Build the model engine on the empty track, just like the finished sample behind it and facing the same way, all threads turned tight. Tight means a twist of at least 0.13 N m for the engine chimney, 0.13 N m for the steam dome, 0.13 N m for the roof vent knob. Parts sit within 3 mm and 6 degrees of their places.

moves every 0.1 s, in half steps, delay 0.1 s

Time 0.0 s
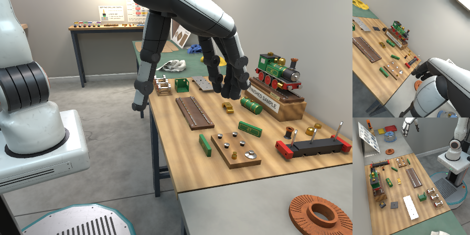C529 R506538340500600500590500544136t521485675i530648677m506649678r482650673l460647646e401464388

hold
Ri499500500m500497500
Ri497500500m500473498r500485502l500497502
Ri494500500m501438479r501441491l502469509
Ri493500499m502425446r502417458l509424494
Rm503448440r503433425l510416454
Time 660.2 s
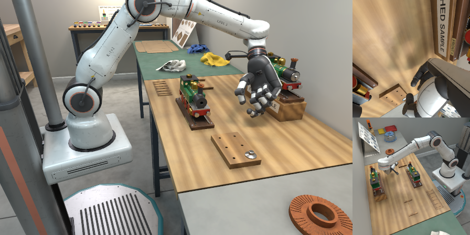C529 R562582412448537423565575492011t524543654i525590656m509561605r486557593l470555584e478507438

R500500463494528479500
R495500465492528478500
R495500465491528480500
R494500464491528480500
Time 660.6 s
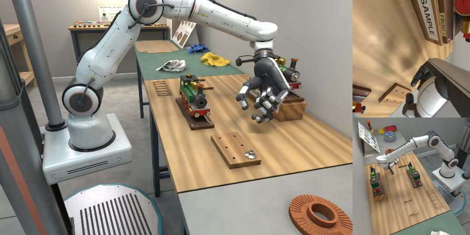C529 R561583404438543435573563472011t524543654i525590656m509561605r486557593l470555584e480507435

R494500464492528478500
R493500465492528478500
R494498464491528480500
R493498465490528478500
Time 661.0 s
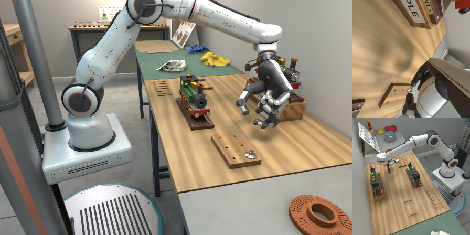C529 R560583397432550447573549453011t524543654i525590656m509561605r486557593l470555584e480507432

R493500465490528478500
R493500465490528478500
R493500465490528478500
R490498465490526478500
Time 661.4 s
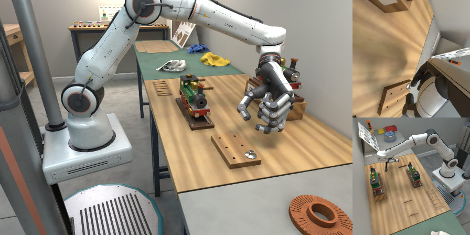C529 R559584390431559458568533434011t524543654i525590656m509561605r486557593l470555584e480507429

R490498465490526478500
R491500467488528480500
R493500465487528478500
R491500467487526478500
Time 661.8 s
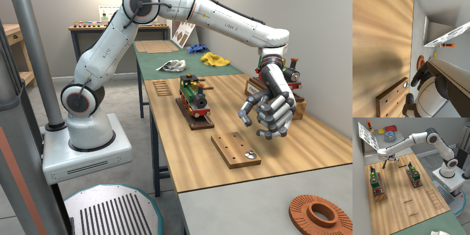C529 R557585383433567468556516419011t524543654i525590656m509561605r486557593l470555584e479506426

R489498467487526478500
R489500467487526478500
R489500467487526478500
R490498468488524480500
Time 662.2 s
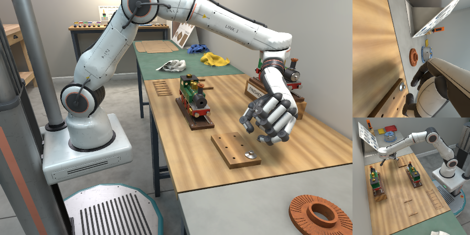C529 R556585376440575474539500408011t524543654i525590656m509561605r486557593l470555584e479506424

R492504475490518484500
R493516484493512489500
R494518492497508495500
R497508497
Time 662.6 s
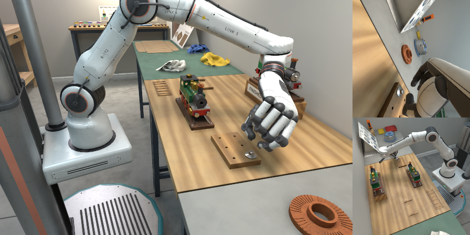C529 R555587370446581477524489404011t524543654i525590656m509561605r486557593l470555584e479506422

hold
hold
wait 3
R496498502
hold
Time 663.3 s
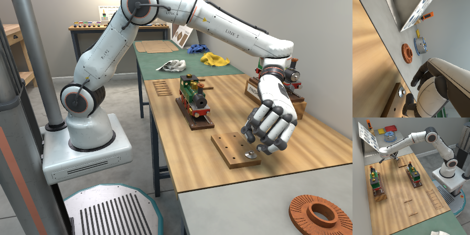C529 R555589370446581478523489403011t524543654i525590656m509561605r486557593l470555584e479506422

hold
hold
R499512502t500501500i500499500
R499526502498498499500t500505499i500496499m500500498r499500498l500501499
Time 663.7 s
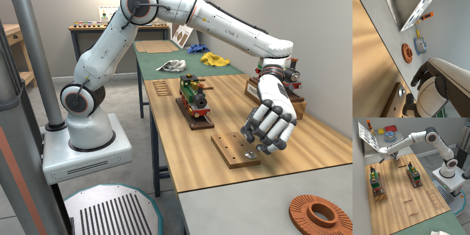C529 R555589370446581478523489403011t524543654i525590656m509561605r486557593l470555584e479506422

R497528500t500501500i500499500m500500501r499500500l501500500
R497518500t501504498i501496498m500500499r500500498l501500499
R497508500t500500501i500500501m500501502r500500501l500500501
Rt500501500i500498500m500501500l500501500
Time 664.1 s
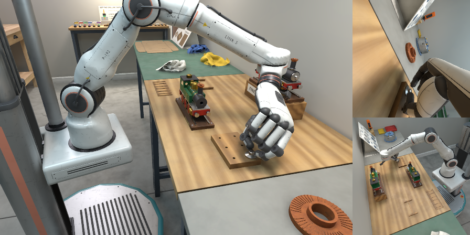C529 R555595370447581477524488404005t525547653i525587656m509561604r486557592l470555584e480507422

R497498500t499499501i499501501m500500501l500500501
Rr500500501
Rt500502500i500497500
Rt500505500i500495500
Ri501495500
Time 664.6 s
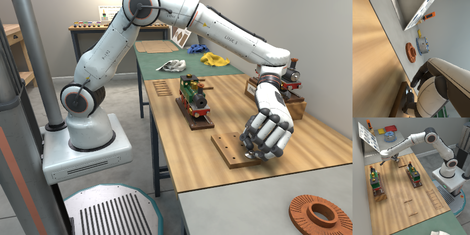C529 R555595370447581477524488404004t524548654i525586657m509561605r486557594l469555585e480507422

Ri501495500
Rt500502501i501495500
Rt500503500i500495500
Rt500499500i500499499
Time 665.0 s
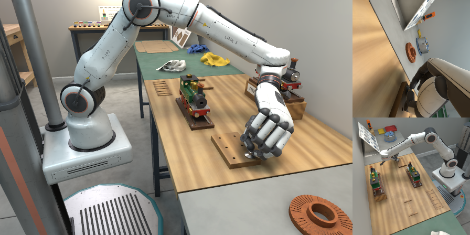C529 R555594370447581477524488404000t524551655i526580657m509561605r486557594l469555585e480507422

Rt500501498i500497498m500500499r500500498l501500498
R497498500t501502498m500500496r500500496l501501496
R497490500t501504498i501496498m500500495r500500496
R497482500t501505498i501495498m500500495r500500496l501501496
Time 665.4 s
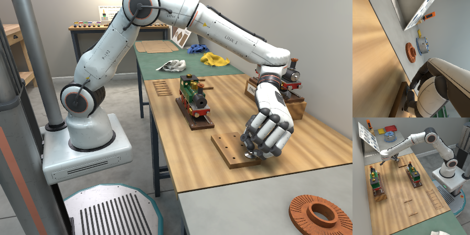C529 R555594370447581477524488404000t524551654i526580657m509561602r486557591l470556582e480507422

R499478502m500500495r500500496l501501497
R499478502m500500496r500501496l501501497
R495480503500498497500m500500496r500501496l500501497
R491482505504494493500m500500496r500501496l500501497
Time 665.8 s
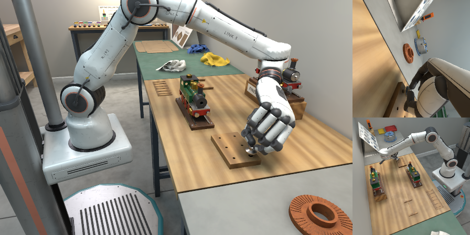C529 R554590371448582476524488404000t525551654i526579657m509562596r486558585l470558577e478505422

R485486511509488486500m500500496r500501496l500501497
R480488517513484482500m500501496r500501497l500501497
R476490522518482479500
R475490524519480477500m500502498r499502498l500501498
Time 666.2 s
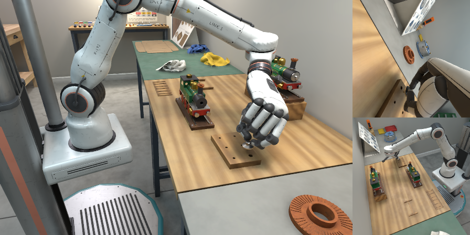C529 R552588374458588478532492406000t524551654i526579657m509562591r486558581l469559574e469499423

R474490522522480477500
R475490521524480478500
R476488519525478479500
R478490520525478479500
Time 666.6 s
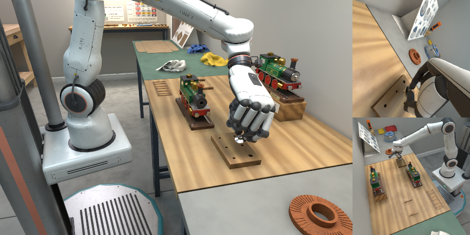C529 R548587379476596488546500411000t524551654i526579657m509564590r486560580l469560572e449491423

R478490520525480482500
R476492519527480483500
R477492518528480485500
R477492518528480485500
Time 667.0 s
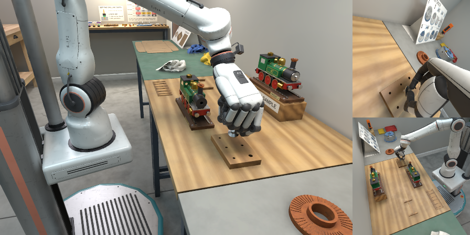C529 R544586384489599504561510421000t524551654i526579657m509564590r486560580l469560572e432488424

R480492517529480487500
R480494517529478490500
R480496517530478492500
R482494519530480492500
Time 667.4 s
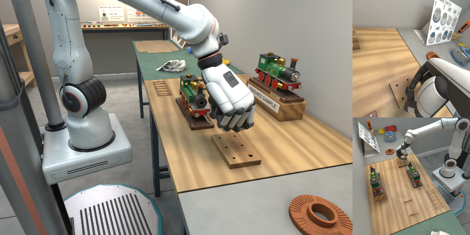C529 R540585390495597523574519435000t524551654i526579657m509564590r486560580l469560572e423487426

R483496517531480494500
R483496517532478496500
R485496518533478499500
R485498518533478499500
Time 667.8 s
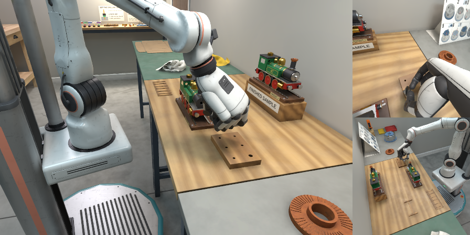C529 R536584395494590543584528453000t524551654i526579657m509564590r486560580l469560572e423487426

R486498520531478500500
R486496520533478501500
R486498520533478504500
R486498520532480506500
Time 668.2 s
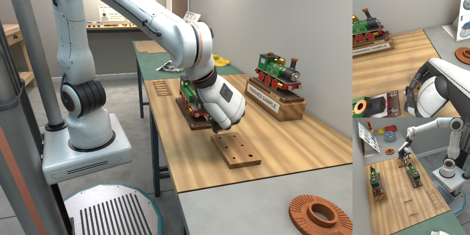C529 R533583400486578561590536475000t524551654i526579657m509564590r486560580l469560572e430488422

R488500521532478508500
R486498523532478508500
R488500521531480510500
R489500519525482511500
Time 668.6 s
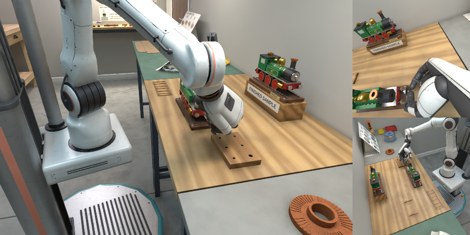C529 R528581406470560574589545500000t524551654i526579657m509564590r486560580l469560572e442490412

R492500519519484508500
R493500520513490506500
R495500519507496504500
R494498516
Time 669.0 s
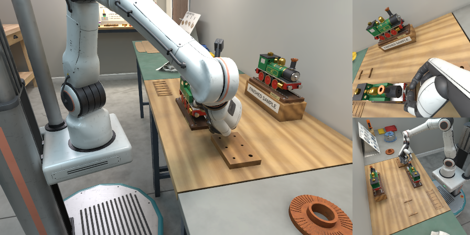C529 R527581410461550577587548512000t524551654i526579657m509564590r486560580l469560572e447492409

hold
hold
R499500502
hold
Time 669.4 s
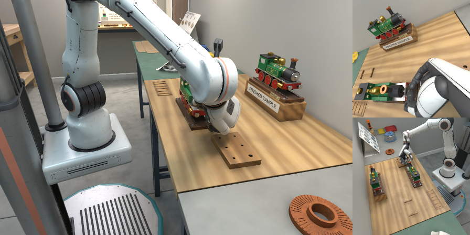C529 R526581411461550577587548512000t524551654i526579657m509564590r486560580l469560572e446492409

hold
R498498506
R499498510
R498498512
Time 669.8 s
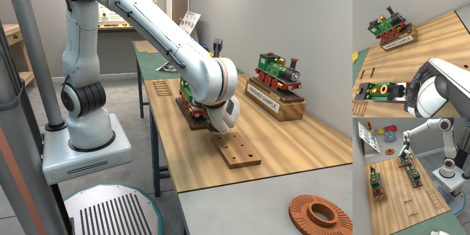C529 R526581412461550577587549512000t524551654i526579657m509564590r486560580l469560572e446491409

R497498510
R498498509
R498500509
hold
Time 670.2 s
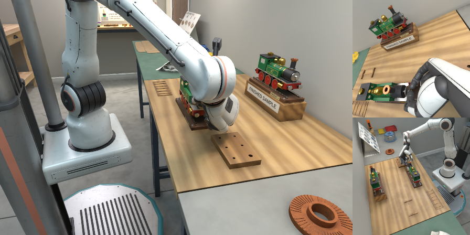C529 R526581414461550577587549512000t524551654i526579657m509564590r486560580l469560572e445491410

hold
hold
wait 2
R500500500
hold
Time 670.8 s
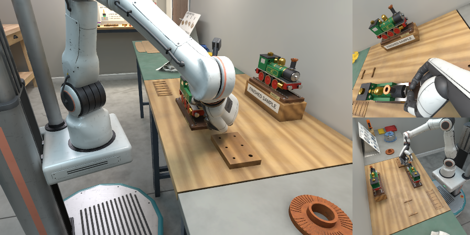C529 R526581414461550577587549512000t524551654i526579657m509564590r486560580l469560572e445491411

hold
hold
R499498504
R496498507t500505498m500500499r500501499
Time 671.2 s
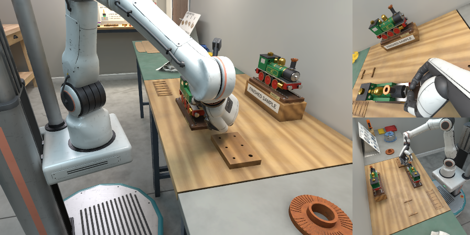C529 R526581414461550577587549512000t524551654i526579657m509564590r486560580l469560572e445491411

R498500509t500503499i501497499m500500501r500501500l501499501
R498500509i500498499m500499503r500500502l501499503
Rm500499505r500499504l501498504
R499498504m500499504r500499504
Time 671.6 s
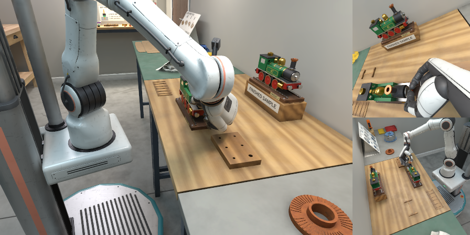C529 R526581416461550577587549512000t524551654i526579657m509563591r486560581l469559574e445491411

R499498504m500500503l501499502
hold
R497500503
hold
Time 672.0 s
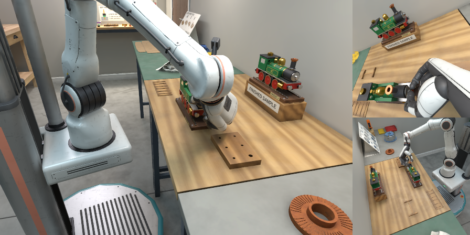C529 R526581416461550577587549512000t524551654i526580657m510563595r486559585l470557577e444491412

hold
R500498503
hold
R497498503
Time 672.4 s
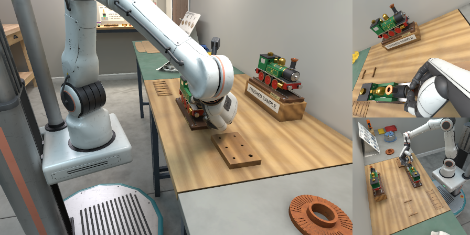C529 R526581416461550577587549512000t524551654i526580657m510563595r486559585l470557577e444491412

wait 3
Rt500501499i500499499
Rt499500500i500499500
Rt500499500i500501500
Rt500498500i500502500
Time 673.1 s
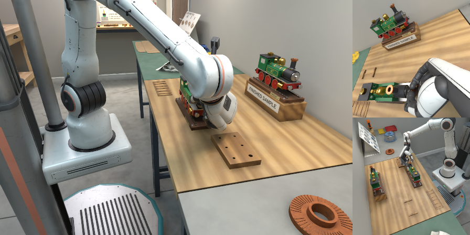C529 R525581417461550577587549512000t524551654i526580657m510563595r486559585l470557577e444491412

Rt500497500i499503500
Rt500496500i499505500m500500501r500500501l500500501
R500498500t500495500i499507500m500500503r500500503l500498503
Rt501497500m499501505l500498506
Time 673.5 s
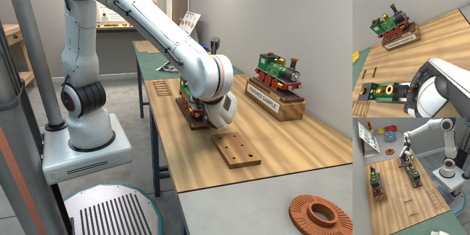C529 R525581417461550577587549512005t524547654i525584657m510563596r486559585l469557577e444491412

Rm499501505r500500503
Rm500500503r500500503
R501498490m500500503r500500503l501500502
R505494473m500500503r500500503
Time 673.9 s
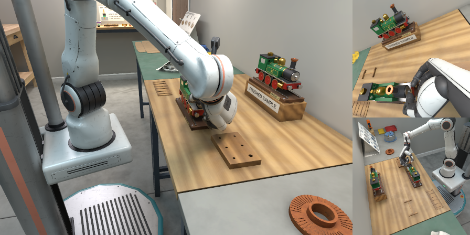C529 R526581416461550577587549512010t524545654i525589657m509563602r486559590l469555583e444491411

R508472460r500499502l501500501
R507442457m500499502r500499502
R508424460m500499502
R507422464r500499501
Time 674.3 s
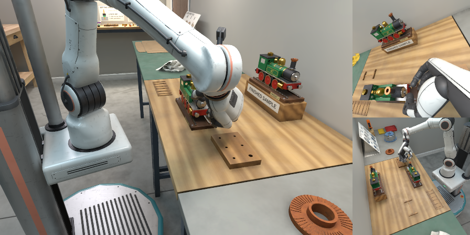C529 R527572408462550577587548512009t524545654i525589657m509562604r486558593l470555584e445491410

R506434471r500499501
R505448478
R503468487
R499488494
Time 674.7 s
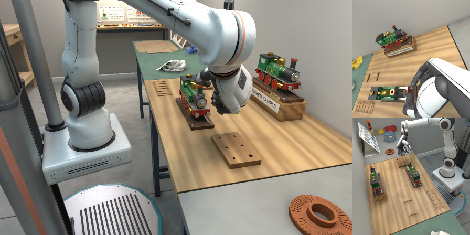C529 R529559402462551577587548511009t525545654i525589657m509562605r486557594l470555584e445491409

hold
hold
hold
hold
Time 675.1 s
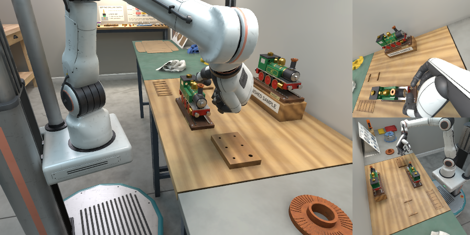C529 R529559401461550577587549512009t525545654i525589657m509562605r486557594l470555584e445491408

hold
hold
hold
hold
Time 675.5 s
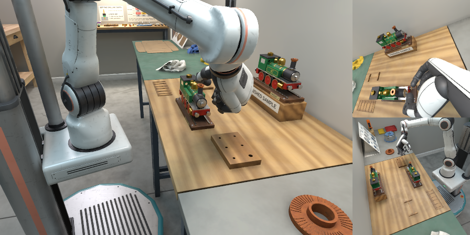C529 R529559401461550577587549512009t525545654i525589657m509562605r486557594l470555584e445491408

hold
hold
hold
hold
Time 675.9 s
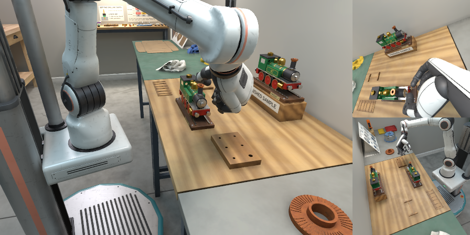C529 R529559401461550577587549512009t525545654i525589657m509562605r486557594l470555584e445491408

done
